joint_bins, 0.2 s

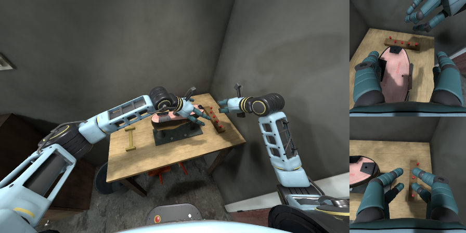R joints 10 33 4 122 39 -80 92, 544 -288 190, 72 19 -67, 25 -97 0, 17, tips 19 -16 131, 19 17 131, -19 16 131, -19 -16 131. L joints 66 17 -72 94 -115 50 -87, 507 -145 195, 28 -72 -63, -93 -36 0, 112, tips 19 66 131, 19 -66 131, -19 -68 130, -19 66 131. Torso joints 701. Base. Head -5 49. Camera 132 -8 598, 66 -5 -75, -8 -100 0

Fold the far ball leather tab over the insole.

115 125 131 124 126 142 120 38 128 128 128 128 128 128 128 128 128 128 128 128 131 129 130 126 134 130 123 255 128 128 128 128 128 128 128 129 127 128 128 128 128 128 128 128 128 128
